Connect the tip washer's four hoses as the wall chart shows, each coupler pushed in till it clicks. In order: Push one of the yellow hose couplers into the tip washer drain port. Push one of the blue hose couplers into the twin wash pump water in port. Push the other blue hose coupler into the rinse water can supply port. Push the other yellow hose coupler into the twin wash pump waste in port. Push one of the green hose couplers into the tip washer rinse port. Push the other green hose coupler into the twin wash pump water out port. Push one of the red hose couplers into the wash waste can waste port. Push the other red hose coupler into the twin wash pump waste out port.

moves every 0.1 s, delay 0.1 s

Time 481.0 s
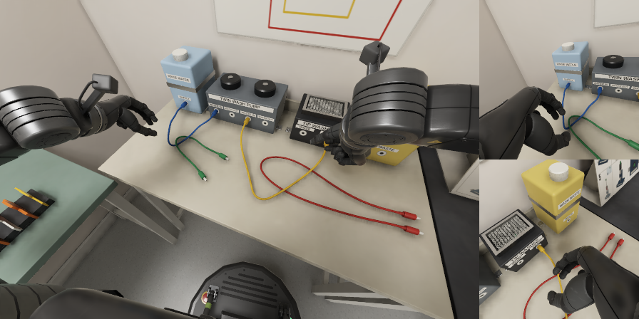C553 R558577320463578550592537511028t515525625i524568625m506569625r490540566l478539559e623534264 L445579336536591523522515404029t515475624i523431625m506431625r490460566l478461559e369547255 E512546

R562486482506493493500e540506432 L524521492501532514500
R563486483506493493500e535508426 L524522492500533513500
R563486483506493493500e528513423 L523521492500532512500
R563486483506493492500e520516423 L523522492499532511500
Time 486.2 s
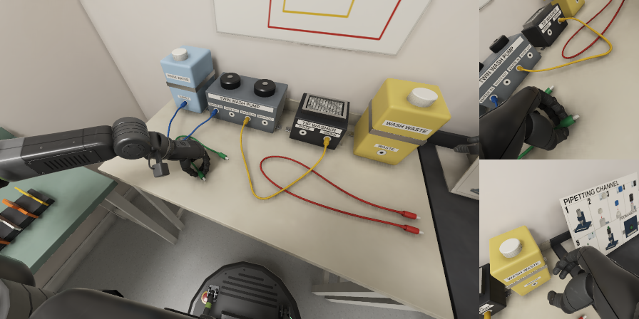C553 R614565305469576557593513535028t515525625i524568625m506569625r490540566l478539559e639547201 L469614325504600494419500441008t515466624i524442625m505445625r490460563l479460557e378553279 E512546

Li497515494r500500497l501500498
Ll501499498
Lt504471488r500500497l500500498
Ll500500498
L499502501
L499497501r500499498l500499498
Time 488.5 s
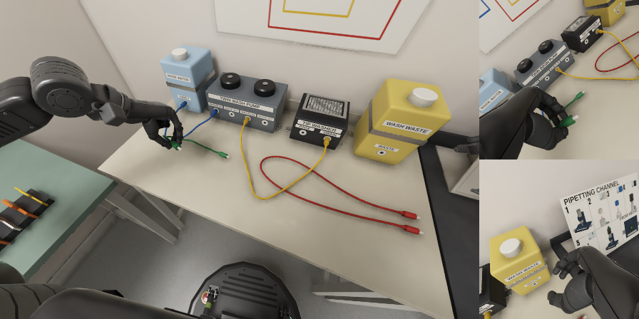C553 R614565305469576557593513535028t515525625i524568625m506569625r490540566l478539559e639547201 L454577328510599494442501418008t514466624i525442625m505444625r490457556l478458551e372545267 E512546

L474446508498480499500e500490501
L496449508499485499500e508484517
Re500500500 L523456508499490500500e517479535
L546468507499494500500e526477547
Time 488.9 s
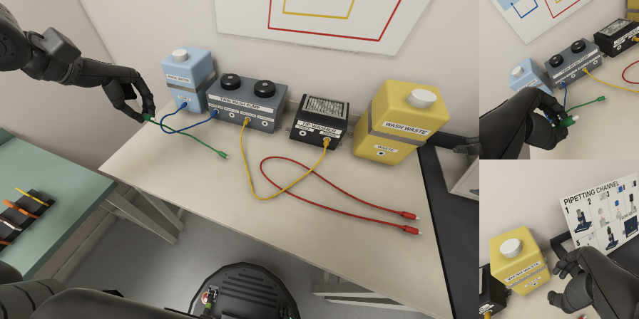C553 R614566306469576557593513535028t515525625i524568625m506569625r490540566l478539559e639547202 L448558332514599495463500407007t514466624i525442625m505444625r490457556l478458551e375541272 E512546

L557478506e532476549
L562483504500498500500e536476547
L563484503501498500500e541475545
L562485502501498500500e546475542
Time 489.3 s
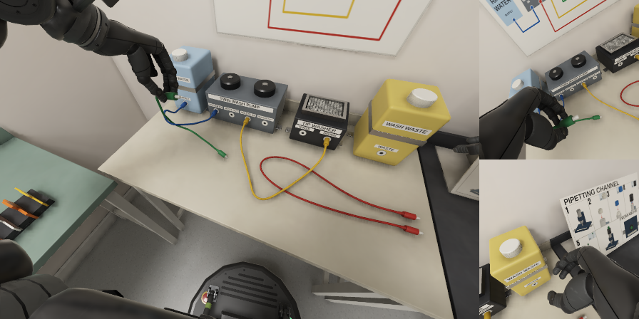C553 R614565306469576557593513534028t515525625i524568625m506569625r490540566l478539559e639547201 L469549334514599494468499405007t514466624i525442625m505444625r490457556l478458551e388531290 E512546

L561485502500498500500e549474537
L562484503500498500500e552474533
L561486503500498500500e554477529
L561492502500497500500e555480525
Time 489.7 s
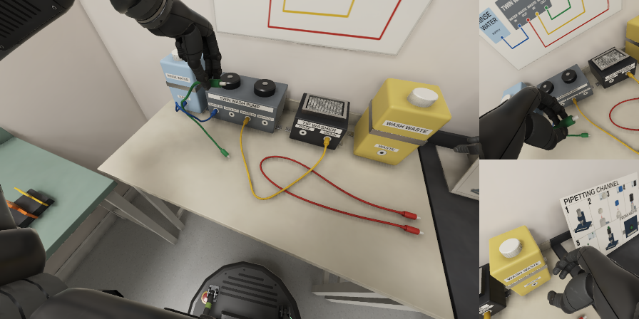C553 R614565305469576556593513534028t515525625i524568625m506569625r490540566l478539559e639547201 L493543335514599495470499405007t514466624i525442625m505444625r490457556l478458551e408521303 E512546

L557502501499495499500e552485520
L546514500496489498500
R499499499 L532522500493482497500
L521529500490477497500
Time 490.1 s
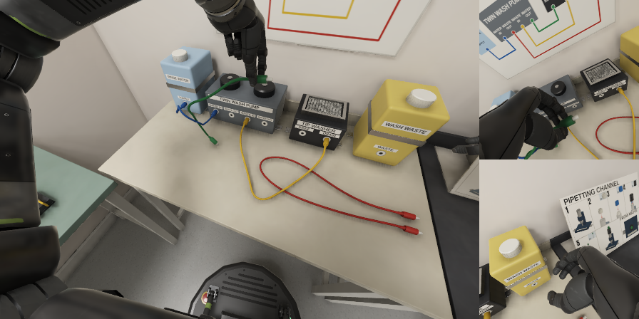C553 R614566306469576556593513534028t515525625i524568625m506569625r490540566l478539559e638547201 L513545336516598493480496402007t514466624i525442625m505444625r490457556l478458551e425518310 E512546

L516532499489476497500
L515534499489476497500
L515534498489476497500
L515533499490476497500e525509506
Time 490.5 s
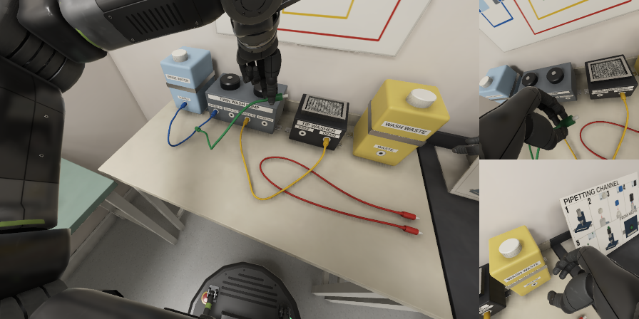C553 R614566306469576556593513534028t515525625i524568625m506569625r490540566l478539559e639547201 L521558335523596485511482402007t514466624i525442625m505444625r490457556l478458551e435521314 E512546

L515533498489476497500
L514533498489476497500
L514534498489476497500
L514533498489476498500
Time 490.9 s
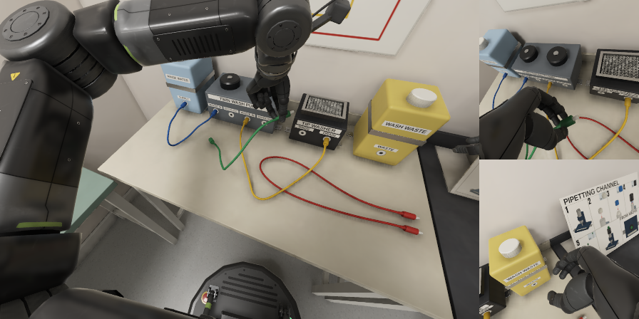C553 R614565306469576556593513534028t515525625i524568625m506569625r490540566l478539559e638547201 L527571335533592480539467414007t514466624i525442625m505444625r490457556l478458551e444526316 E512546

L515534498489476497500
L515533498489476497500
L514534498490476497500e520519503
L514533498490476497500
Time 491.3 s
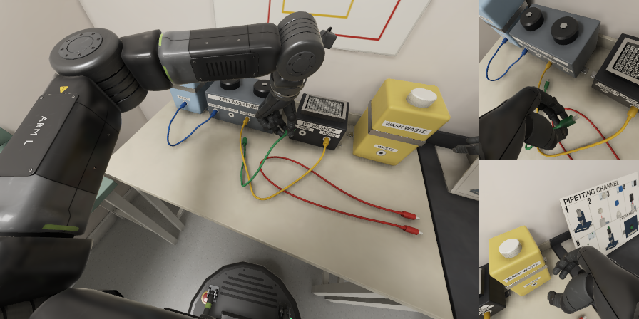C553 R614565306469576556593513534028t515525625i524568625m506569625r490540566l478539559e638547201 L534584334542588478562454436007t514466624i525442625m505444625r490457556l478458551e452534318 E512546

L515533498489477497500
L516532501489477497500
L516531506490478497500
L517526516493485498500
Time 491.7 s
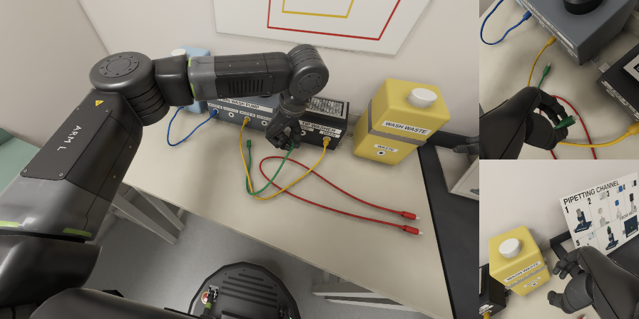C553 R614565305469576556593513534028t515525625i524568625m506569625r490540566l478539559e638547201 L540597335552583481576445465007t514466624i525442625m505444625r490457556l478458551e459543319 E512546

L517521524497493499500
L514513526
L510507522
L504502513
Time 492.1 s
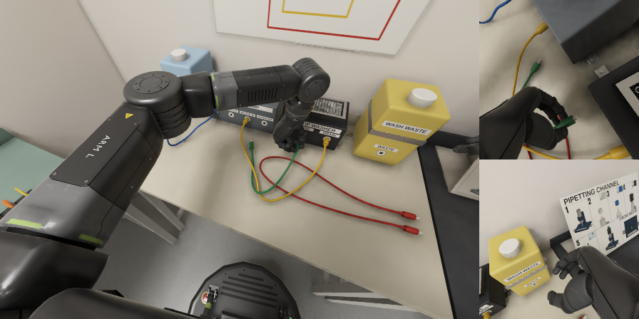C553 R614565305469576556593513534028t515525625i524568625m506569625r490540566l478539559e638547201 L547605343555582482578443476007t514466624i525442625m505444625r490457556l478458551e468548317 E512546

hold
hold
hold
hold
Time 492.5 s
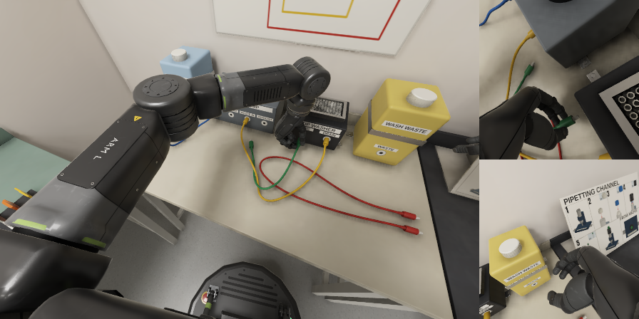C553 R614565305469576556593513535028t515525625i524568625m506569625r490540566l478539559e638547201 L547605346555582483578443475007t514466624i525442625m505444625r490457556l478458551e469548317 E512546

hold
hold
L499498499
hold
L499498499
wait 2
L501499502499499500500
L502499505498499501500
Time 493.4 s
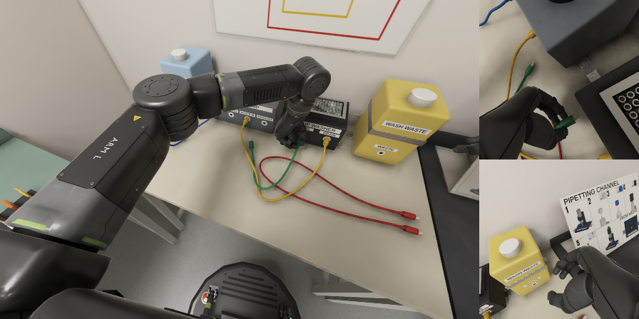C553 R614565305469576556593513535028t515525625i524568625m506569625r490540566l478539559e638547201 L548605346555582483578443476007t514466624i525442625m505444625r490457556l478458551e469548317 E512546

L503500507
L502500507
L502499507499500500500
L502498507
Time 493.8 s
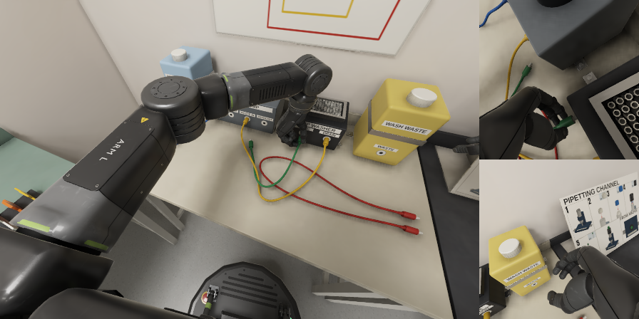C553 R614565305469576556593513534028t515525625i524568625m506569625r490540566l478539559e638547201 L549605349554582481579443477007t514466624i525442625m505444625r490457556l478458551e473548315 E512546

L502498507
L502499506
L502499505
L502499505
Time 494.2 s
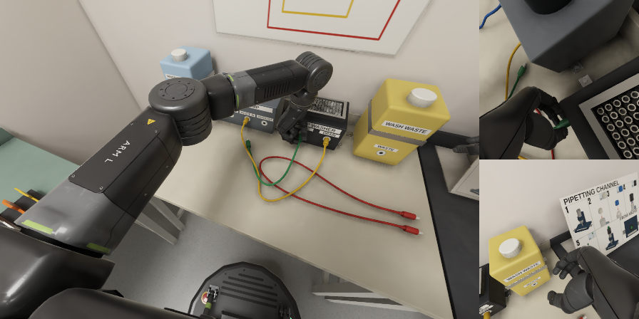C553 R614565305469576556593513534028t515525625i524568625m506569625r490540566l478539559e638547201 L550605351554582480579443478007t513466624i525442625m505444625r490457556l478458551e476549314 E512546

hold
hold
hold
hold
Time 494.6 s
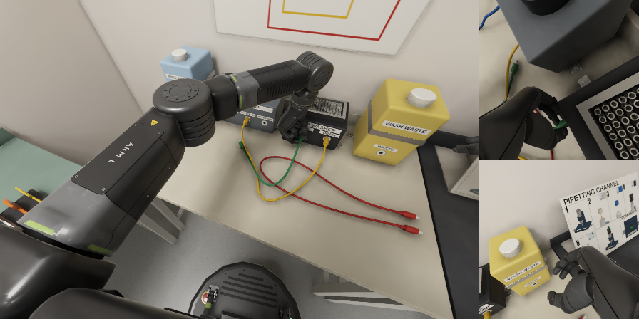C553 R614565306469576557593513535028t515525625i524568625m506569625r490540566l478539559e639547202 L550605352554582480579443478007t513466624i524442625m505444625r490457556l478458551e478549314 E512546

L501498503
L501497504
L501497505
L501497505
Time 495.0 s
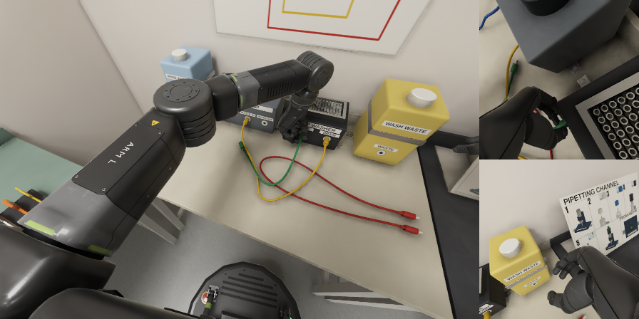C553 R614565306469576556593513535028t515525625i524568625m506569625r490540566l478539559e639547201 L551605352554582480579443478007t513466624i524442625m505444625r490457556l478458551e478549314 E512546

hold
hold
hold
L502498505t506467485i496517493m500516491
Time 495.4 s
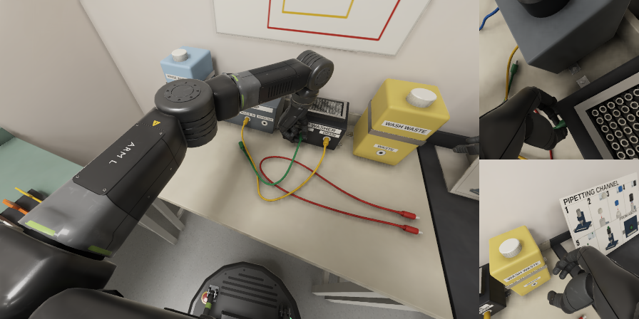C553 R614565306469576557593513535028t515525625i524568625m506569625r490540566l478539559e639547202 L551605352553582480579443478007t513465624i524442625m505444625r490457556l478458551e479549314 E512546

L503497507i496518493
L503497508
L503497509t507467484
L504497510
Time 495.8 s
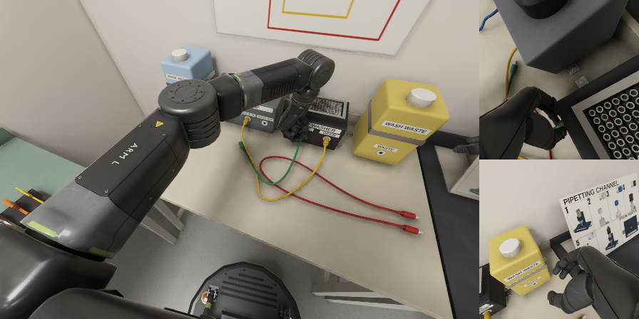C553 R614565306469576557593513535028t515525625i524568625m506569625r490540566l478539559e639547202 L551605354553582480579443478007t511465624i524441626m505444625r490457556l478458551e481549313 E512546

L504497511
L505497512
L505497513
L504497510
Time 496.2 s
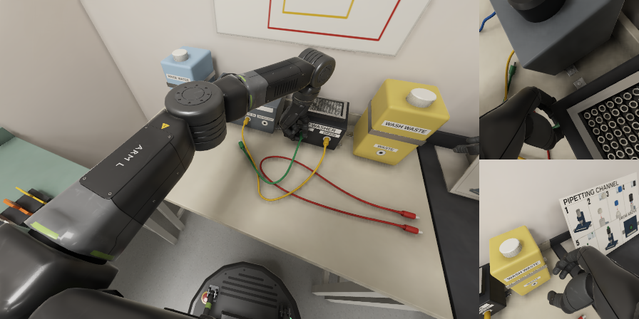C553 R614565306469576557593513535028t515525625i524568625m506569625r490540566l478539559e639547202 L552605355553582479580443478007t509463623i524440626m505442626r490457556l478458551e485549312 E512546

hold
hold
hold
hold
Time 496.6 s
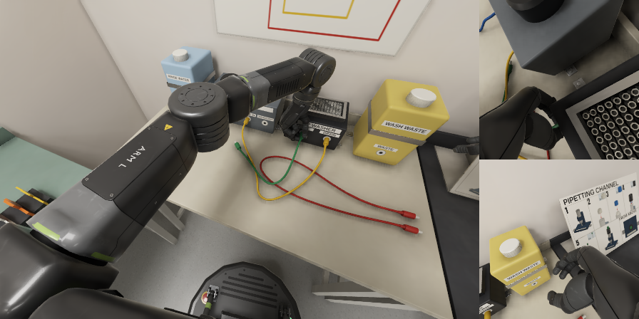C553 R614565306469576557593513535028t515525625i524568625m506569625r490540566l478539559e639547202 L552605355553582479580444478007t509463623i524440626m505441626r490457556l478458551e485549312 E512546

L501498505
L499498500
L497499497e484496507
L497499495e487496506
L497499496501500499500
